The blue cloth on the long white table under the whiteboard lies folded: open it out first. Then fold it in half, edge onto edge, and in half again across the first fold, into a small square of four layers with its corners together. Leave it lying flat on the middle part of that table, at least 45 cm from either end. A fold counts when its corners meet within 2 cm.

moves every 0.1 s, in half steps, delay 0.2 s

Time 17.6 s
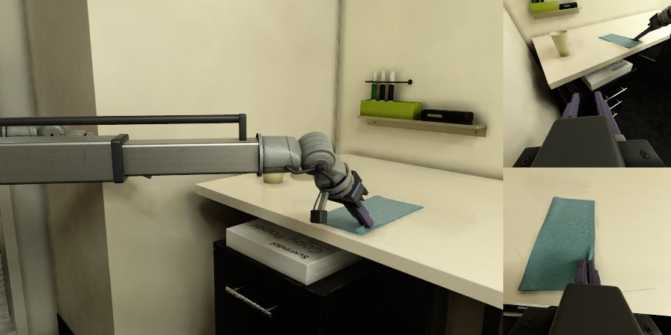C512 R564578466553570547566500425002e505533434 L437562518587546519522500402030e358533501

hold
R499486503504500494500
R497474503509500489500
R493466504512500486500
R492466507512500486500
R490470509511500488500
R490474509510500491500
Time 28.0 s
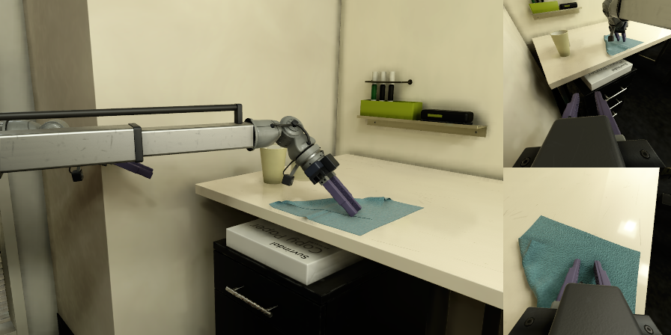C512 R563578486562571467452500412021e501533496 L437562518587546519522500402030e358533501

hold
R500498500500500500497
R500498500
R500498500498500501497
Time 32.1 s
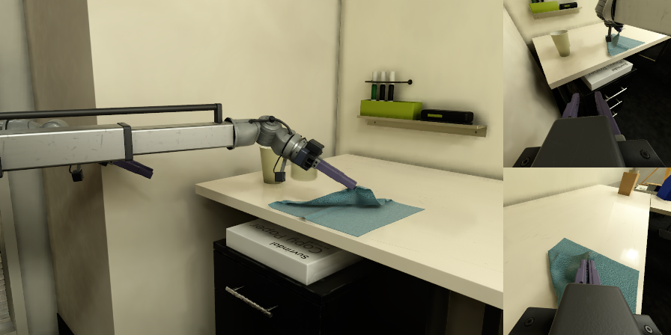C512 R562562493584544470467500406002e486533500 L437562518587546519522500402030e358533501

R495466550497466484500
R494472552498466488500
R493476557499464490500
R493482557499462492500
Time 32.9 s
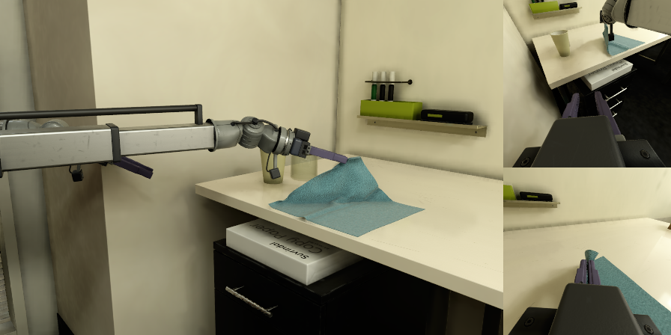C512 R560552513595530513514500401002e478533494 L437562518587546519522500402030e358533501

R494530552494466514500
R493536551493466517500
R495540548492468520500
R495544544488470521500
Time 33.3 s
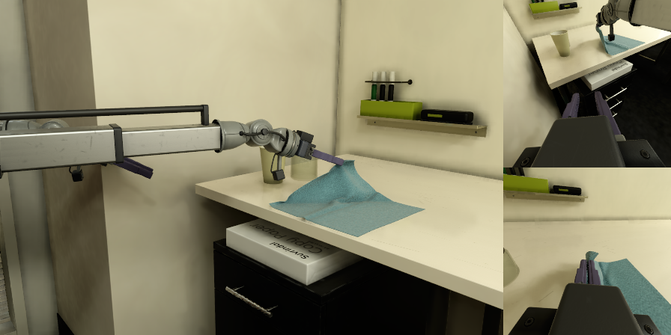C512 R560557524586537536538500408002e483533491 L437562518587546519522500402030e358533501

R494546540486474521500
R493544532485478519500
R495538523487484517500
R497532516488488514500
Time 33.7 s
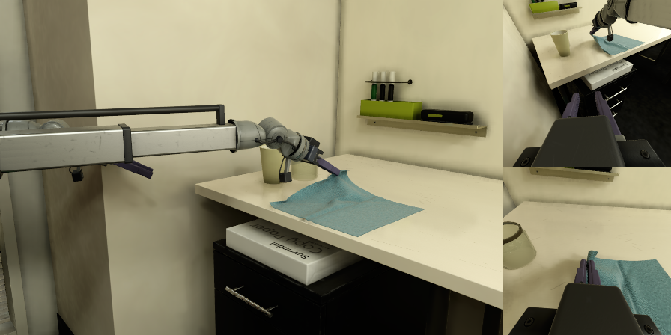C512 R559566533570552549557500418002e492533493 L437562518587546519522500402030e358533501

R497524511491492511500
R498512507494496506500
hold
hold
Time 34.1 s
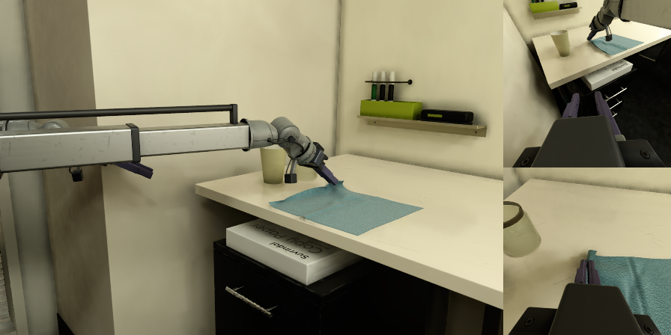C512 R558574537559564550565500424002e499533496 L437562518587546519522500402030e358533501

hold
R500498500500500500511
hold
hold
R497496499
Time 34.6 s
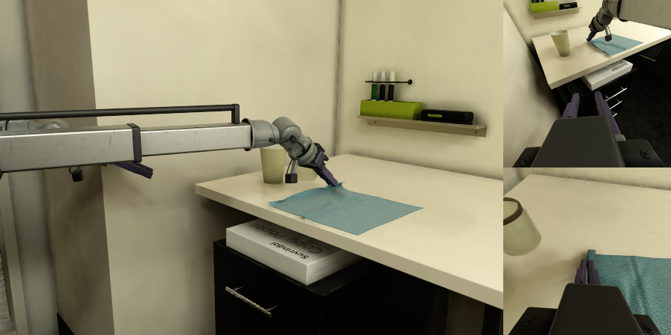C512 R558574538558565549565499424002e499533496 L437562518587546519522500402030e358533501

hold
hold
hold
hold
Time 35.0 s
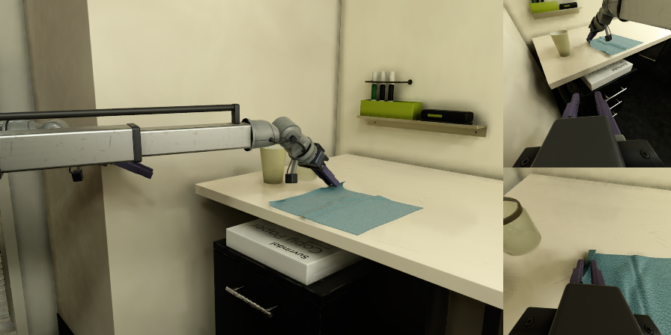C512 R558574538558565549565499424013e499533496 L437562518587546519522500402030e358533501

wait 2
R496500506501500502500 L498500501
R489506512497500505500 L498500501498500501500
R481508521495500504500 L498502501
R473504528497500503500
R470494531502500499500
R472480530506500492500
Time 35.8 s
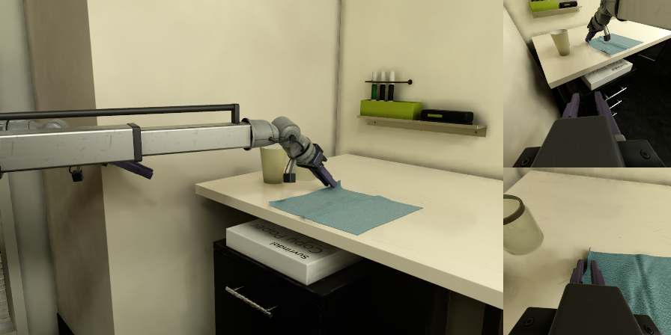C512 R556576541556567548565500424013e497533501 L437563518586547519522499402030e359533501

R482464514512502484500
R491448492518504477500
R501444458520510477500
R506454420515516482500
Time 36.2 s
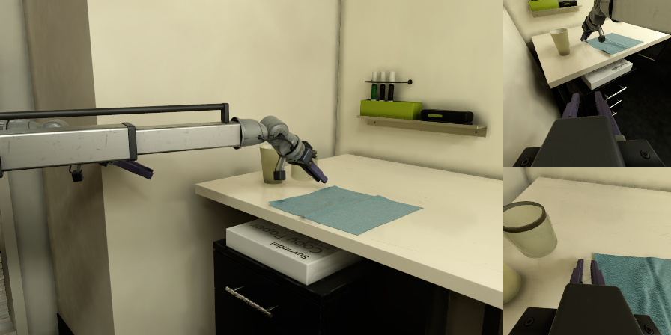C512 R552573545560562551565499424013e492533502 L437563518586547519522499402030e359533501

R510466394510520486500
R510476388507522489500
R510482388504524492500
R507484386503526495500
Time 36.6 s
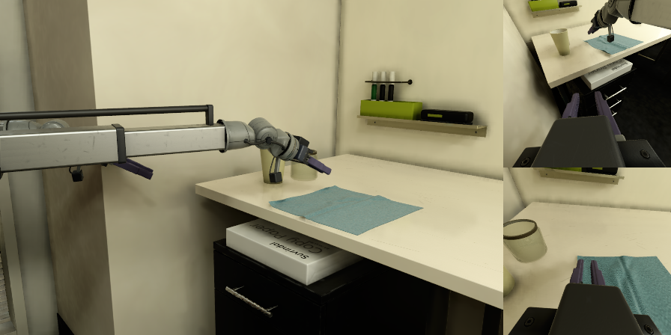C512 R552564530573548550557500418013e484533489 L437563518586547519522499402030e359533501

R505486385503526497500 L502496499501500502500
R501492386502530499500 L508498498501502502500
R499498387500534500500 L531498492500510500500
R496502396498534501500 L567498485500518500500
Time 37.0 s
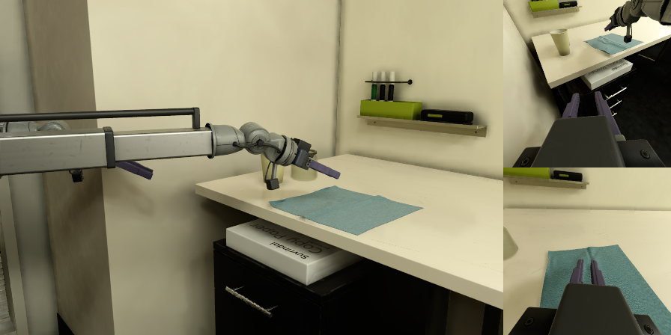C512 R554561506582543537541500409013e479534475 L437563518586547519522500402030e359534501

R493506406499534503500 L594498480500526500500
R491508421499532504500 L606498476500528500500
R491508434499530504500 L607498474499528498500
R492508442499528504500 L607498472499530498500
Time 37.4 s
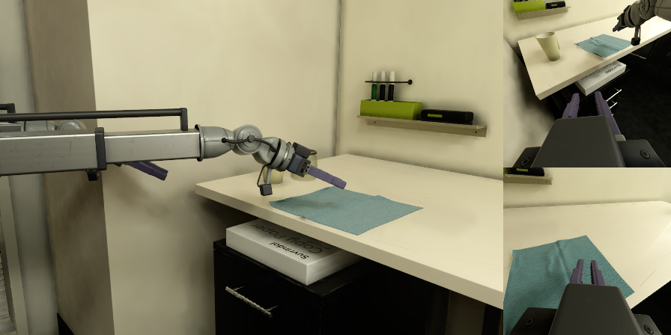C512 R553562484588545516518500402013e474533466 L450563515588547509510500401030e370533504

R490508449499526504500 L607496472500528500500
R490508455500526506500 L606496470500528500500
R490510461500524506500 L602500465501528502500
R488510464500522506500 L602506465501526504500
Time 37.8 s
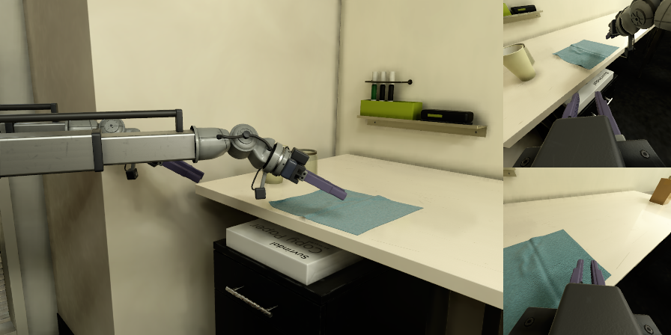C512 R551564471588548498497500400013e473534465 L473563509588547491489500401030e394534510

R488512468501520508500 L598512464502524508500
R489512472501518508500 L595516463503524510500
R491512480502516508500 L587516463503522510500
R493510485502512508500 L574516470503518510500
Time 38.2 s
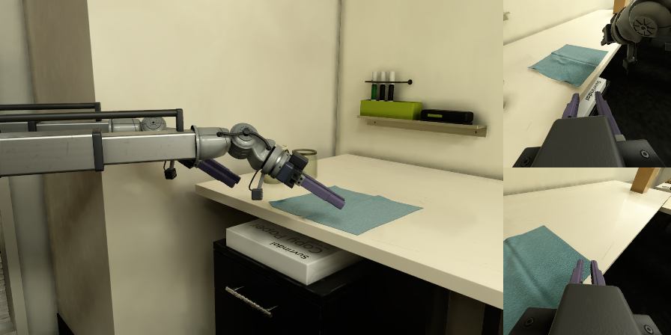C512 R549567463584552484481500402013e473534465 L495565502583550475471500404030e419534512

R495508491502508506500 L559514475503514510500
R496506495501506504500 L546510479504512507500
R495502497501504504500 L531506484503508503500
L513500494501504502500
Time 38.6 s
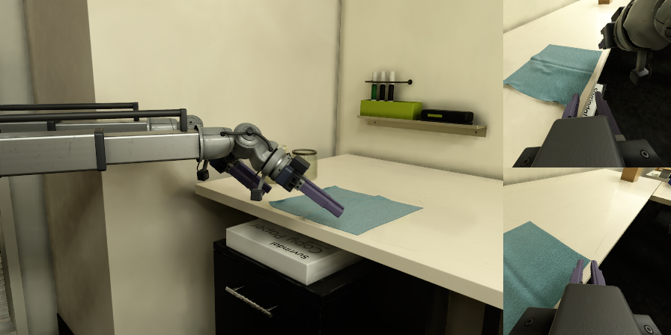C512 R548570459579557477472500404013e475534466 L513569494574557464457500410030e444534512

R498496501
hold
L498496501
hold
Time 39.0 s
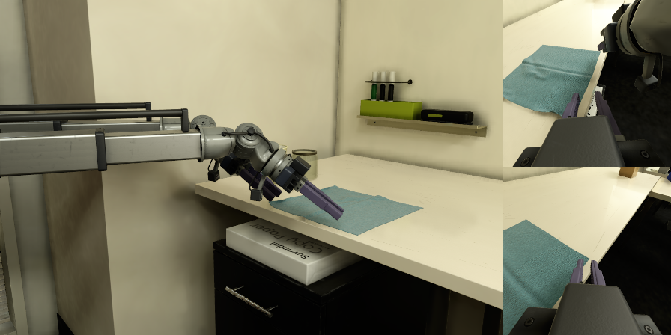C512 R548570459578558476470500404013e475534466 L516570493572558462454500411030e446534512

hold
hold
hold
R496496501500500500517
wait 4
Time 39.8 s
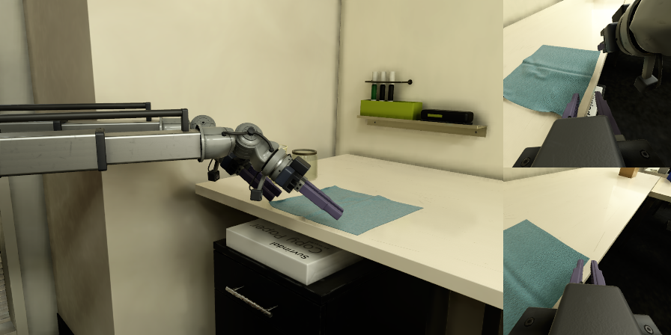C512 R548570459578558476471500404022e475534466 L516570493572558463454500411030e446534512

hold
R502498506 L504498505
R506502513501500504500 L513504515501500504500
R512510519502500508500 L520512523504498507500
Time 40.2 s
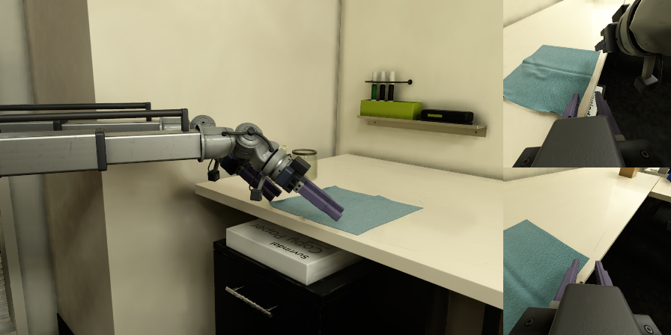C512 R548570459578558476471500404030e475534466 L516570493572558463454500411030e446534512

R513518521504498511500 L523520524506498511500
R510522518505498515500 L516522518506498513500
R503522510503500516500 L507522510507500515500
R499518503502500514500 L501518502506500513500
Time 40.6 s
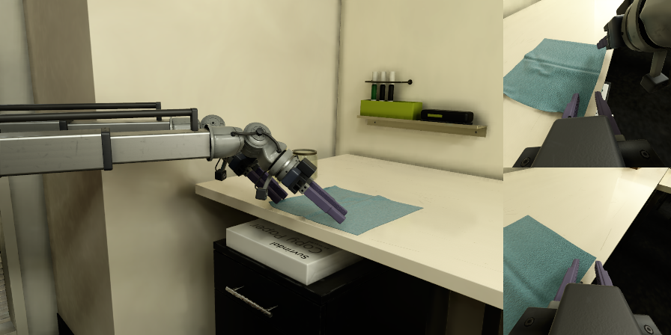C512 R551574463574564478471500404030e480534469 L521574497569564465455500411030e452534514

R498514501503500510500 L498514501505500509500
R497508499502500508500 L498508501504500507500
hold
hold
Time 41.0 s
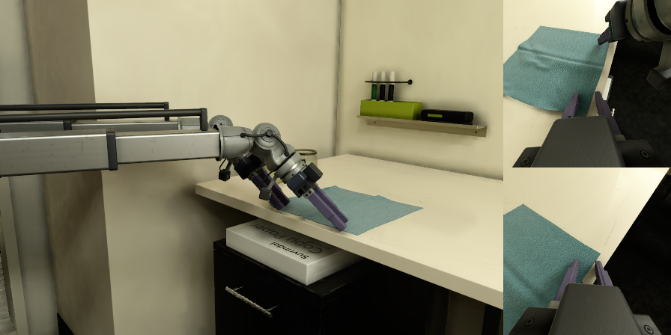C512 R551578464568571480471500404030e485533469 L521578498563571468455500411030e457533513

hold
R500498500500500500497 L498498501500500500497
hold
R498498501500500500496
hold
R500498500500500500497 L498498501500500500497
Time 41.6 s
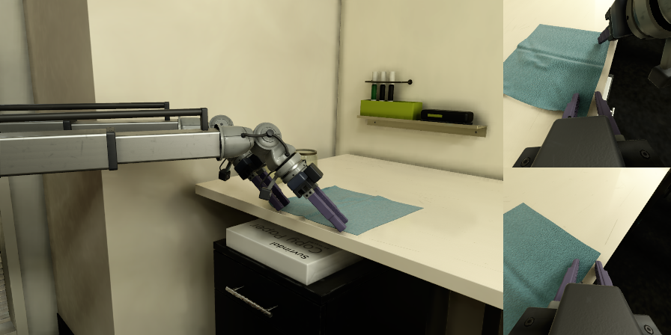C512 R551578464567571480471500404030e485533469 L521578498563571469455500411027e457533513

hold
R499498498500500500497 L498498501500500500497
hold
R499498498498500501497 L498498501498500501497
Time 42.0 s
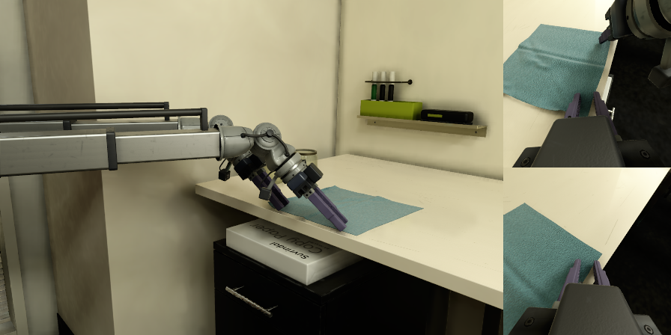C512 R551578464568571480472500404021e485534469 L521578498563571469455501411021e457534513

hold
R499498498500502500497 L500498500500500500497
hold
R499498498500500500497 L500498500500500500497
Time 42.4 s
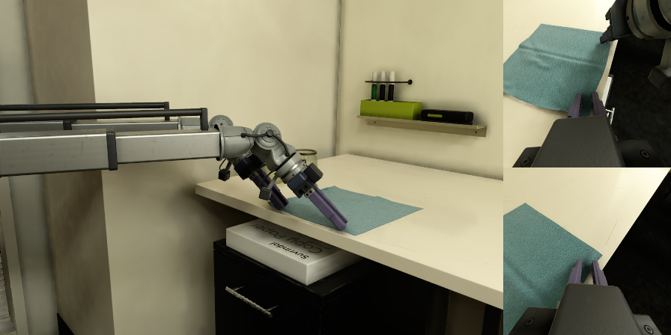C512 R551578464568571480472500404015e485534469 L521578498563571468455500411015e457534513

hold
R499498498500500500497 L498498501500500500497
hold
R499498498498500501497 L498498501500500500497
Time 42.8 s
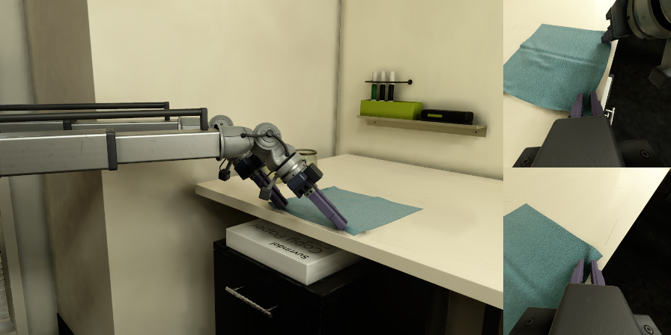C512 R551578464568571480472500404009e485534468 L521578498563571469455500411009e457534513

hold
R500498500500502500497 L498498501500500500497
hold
R499498498
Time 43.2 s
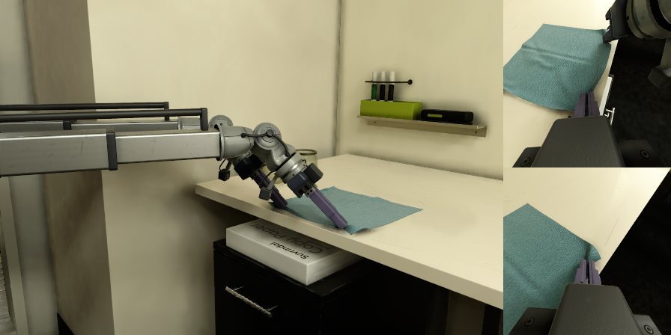C512 R551578464568571480472500404002e485534469 L521578498563571469455500411002e457534513

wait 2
R484488503498500494508 L486490502496500495508
R468480506496500489500 L472480505494500489500
R451476512496500489500 L454476508494500489500
R441478513497500490500 L444480508495500491500
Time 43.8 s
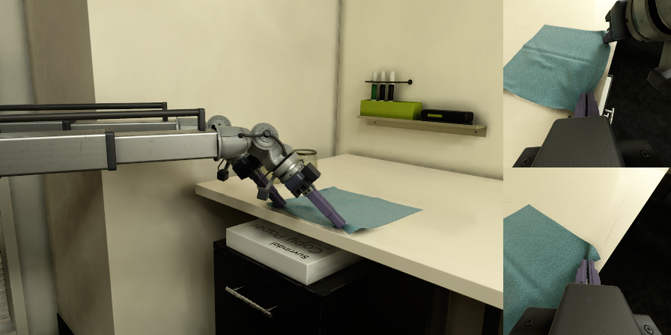C512 R549577464569569479471500404002e483534469 L520577498565569468455500411002e456534514

R434484511498500492500 L434484511496500493500
R429486508498500494500 L429486508498500494500
R429482500498500492500 L427482503496500493500
R430476491496500489500 L430478491494500489500
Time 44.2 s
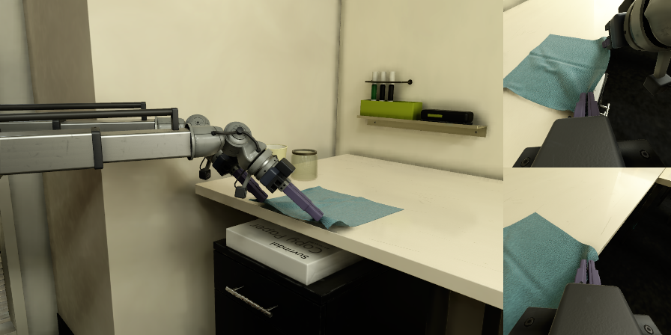C512 R537574467573564478471500404002e469534471 L508574500569564466455500410002e442534516

R436472485496500487500 L436472483494502487500
R443468479495500485500 L443468479493502485500
R454468475495500485500 L453468477493500485500
R463468476495500485500 L463468476493500485500
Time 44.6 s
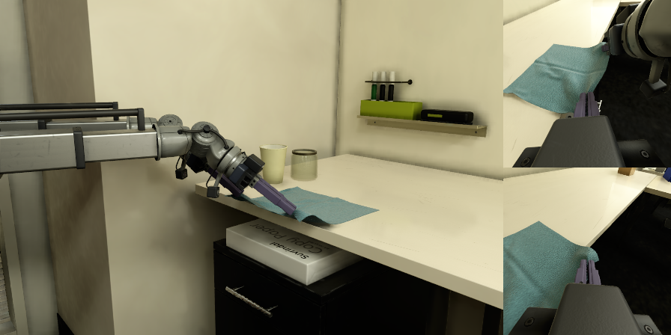C512 R523570465579557476471500404002e452534470 L493570498573557463455500411002e425534516

R470472480496500487500 L472472480494500487500
R478476484496500489500 L478476484494500489500
R489486491 L486486490
R495494497
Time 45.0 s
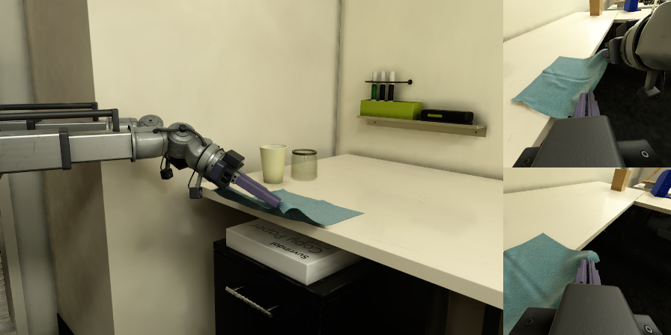C512 R515563460584547475472500404002e439534465 L486563493579547461455500411002e412534513

L500496500
hold
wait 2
R512480511499500492500 L510482511496498493500
R526464521496502482500 L524464522493496485500
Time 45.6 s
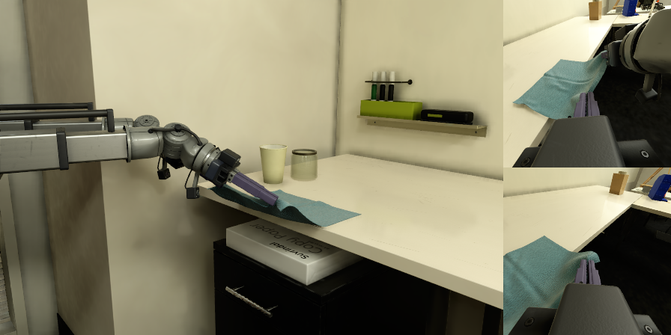C512 R514563459585547475471500404002e438534465 L485563493579546460455500411002e411534512

R539458536494502481500 L538460534492496482500
R550462545494500483500 L548462543493494483500
R559470552496500487500 L556470551494492487500
R564478555497500490500 L562478554495492491500
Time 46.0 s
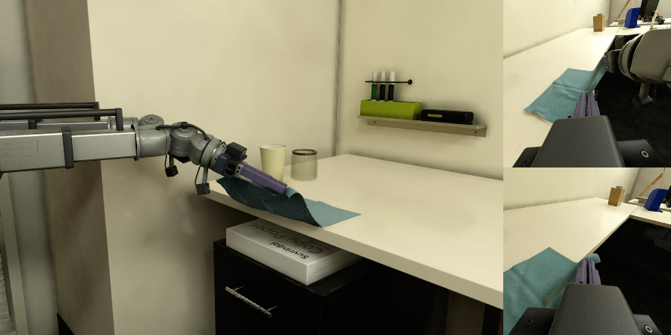C512 R522556466589536473471500404002e444534472 L493556499585535461458500409002e415534518

R565492559499500498500 L564494555499492498500
R564508555502500506500 L562510554502494506500
R562526554504500513500 L558526550506496513500
R556540551507500521500 L553540548508498518500
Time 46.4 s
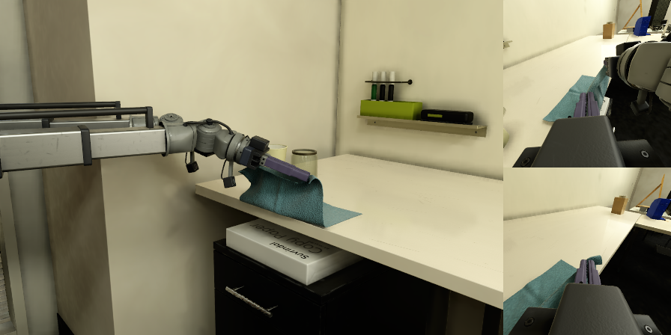C512 R535555476590533472470500404002e454534481 L505554509587533464462500407002e424534524

R550550545508500525500 L548550543510500524500
R541554535509498529500 L539554536511504528500
R529550526509498527500 L528550527511506526500
R519542519507500523500 L519542519509506522500
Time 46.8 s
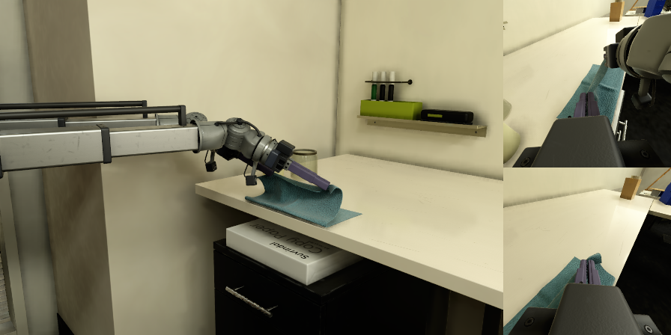C512 R547564486584548474470500405002e470534491 L516563519582547467463500407002e439534531

R510530511506500519500 L510532511508506518500
R506522506505500515500 L506524506507506515500
R503512503 L501512504
hold
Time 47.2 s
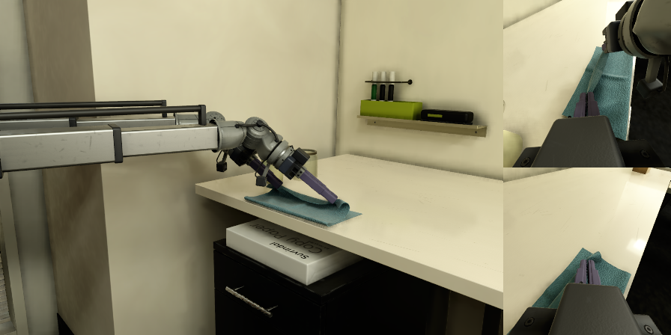C512 R551573490575562477471500404002e480534493 L520572522572562467458500409002e451534535

L497496499500500500500
L497496499
hold
hold
R498496501500500500511 L498496501500500500511
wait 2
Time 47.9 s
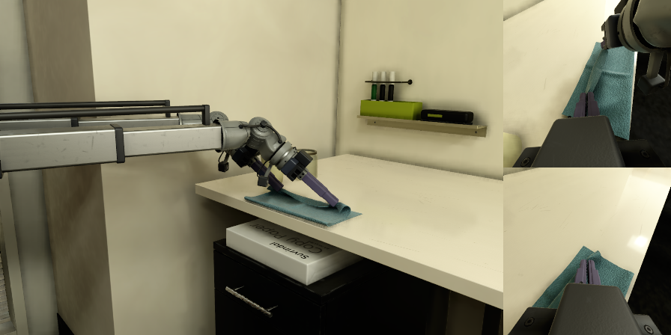C512 R551574490574564477471500404002e483534493 L521574522570564467457500410002e453534536

hold
hold
hold
hold
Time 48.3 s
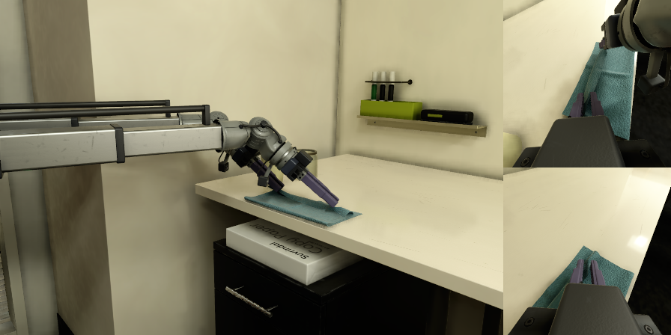C512 R551574490573564477471500404013e483534493 L521574522570564467457500410013e453534536

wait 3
R501498502501498502500 L501500504501498502500
R507504508502498506500 L509506508502492506500
R516508516502496506500 L515508514502482508500
R521506520502492506500 L521506520502474506500
R523502520501490504500 L520502523503468503500
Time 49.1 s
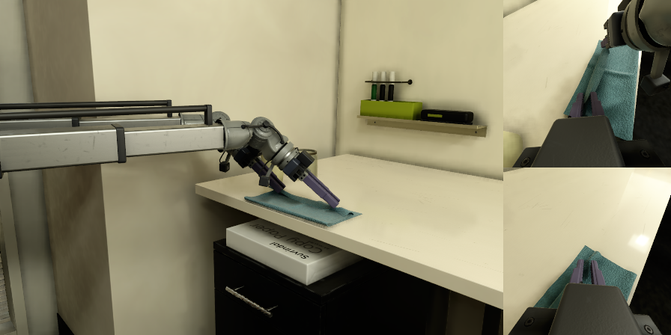C512 R553575491572566479472500404013e484534494 L522575524569566470461500408013e454534536

R521500520501490502500 L519500521503464501500
R516496518500490500500 L515498520500462500500
R513496515500490500500 L512496519500462500500
R513494513499490498500 L509494514499466498500
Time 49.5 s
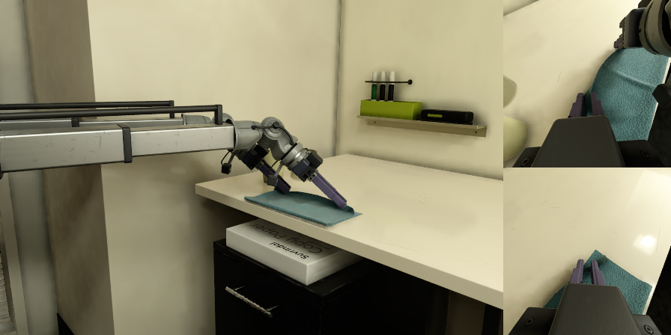C512 R558576496572568485479500402013e490534495 L527576529573568491488500401013e457534529

R512490511499490496500 L508490512501472496500
R507480510499492490500 L504482511501486491500
R503468510499496484500 L498470507501508485500
R493464504498498482500 L487464500500520481500
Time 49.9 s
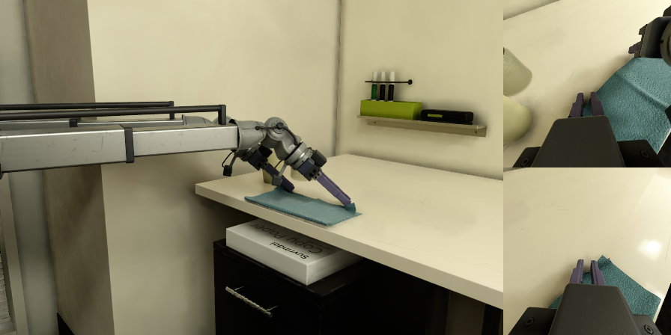C512 R561575499575565489486500401013e491534495 L529575532575566505507500400013e458534523

R479472494498498486500 L477464495500520481500
R470482486499498492500 L470470485499514485500
R467490481 L467482481499508492500
R474494483 L474490483
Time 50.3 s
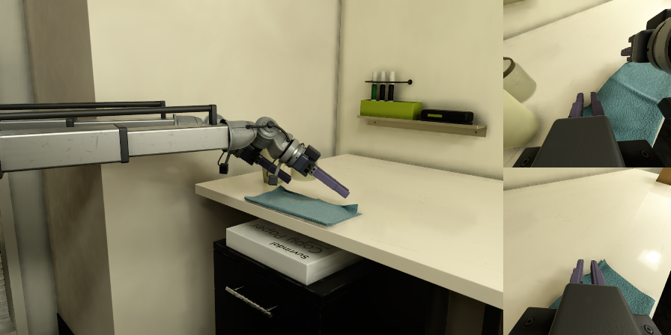C512 R559570498581558490487500401013e486534494 L526569531582557496495500400013e452534527

R484496490 L485494492
R495496497 L495496497
hold
hold
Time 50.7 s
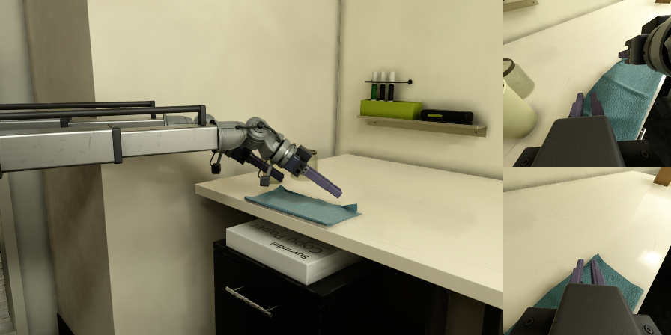C512 R554570496581557490488500401013e481534491 L522568528584555494493500400013e445534526

hold
R491506499500508506500 L489510506501498508500
R485518499502512512500 L482526510501498516500
R489528499504510518500 L484538509501498523500
R497530497502506520500 L491540505502498525500
R510522493503504516500 L496528501500498519500
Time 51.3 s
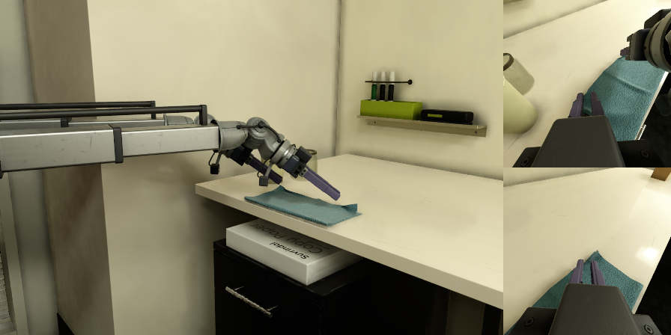C512 R553572495578561487483500401013e481534493 L520571529580559495493500400013e446534526

R517512488501500510500 L498514501499500511500
R522504484 L497504499
R524498482501500502500 L498500501501500502500
R524496482
